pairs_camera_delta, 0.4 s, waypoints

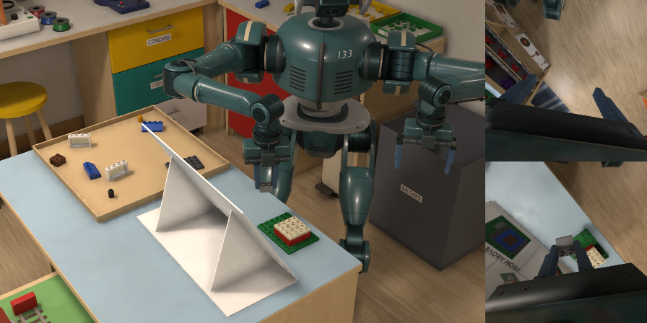R 57 53 1683, 0 83 56, 99 -6 9, 31. L 448 10 1692, 0 83 55, 98 10 -15, 110. Base. Camera 1079, 0 -83 -55

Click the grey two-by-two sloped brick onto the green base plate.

R: position x=+45 y=+34 z=-20 rotation rx=-0.3 ry=-19.0 rz=-12.6 grip=-30 | L: position x=+0 y=+0 z=+0 rotation rx=+0.0 ry=+0.0 rz=+0.0 | base forward=+0 left=+0 turn_left=+0.0
